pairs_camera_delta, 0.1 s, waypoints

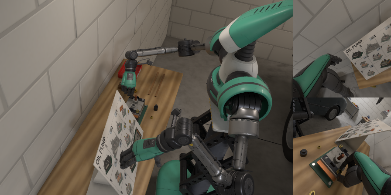R -87 -13 1566, -10 73 67, 0 68 -74, 6, tips 16 31 124, 16 60 124, 7 44 68, -10 41 60, -22 41 54. L -17 216 943, -11 74 67, 99 14 0, 96, tips 15 12 123, 21 -106 124, 4 -106 125, -13 -107 122, -28 -104 102. Base. Camera 1132, 11 -74 -67

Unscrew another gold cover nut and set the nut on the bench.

R: position x=+1 y=-2 z=+2 rotation rx=-4.2 ry=+27.0 rz=+24.5 grip=-2 thumb thumb_x=+0 thumb_y=+2 thumb_z=-1 index index_x=+0 index_y=+0 index_z=+0 middle middle_x=+0 middle_y=+1 middle_z=-1 ring ring_x=+0 ring_y=+0 ring_z=-1 little little_x=+1 little_y=+0 little_z=+0 | L: position x=+1 y=-1 z=+0 rotation rx=+0.0 ry=+0.1 rz=-0.1 | base forward=+0 left=+0 turn_left=+0.0
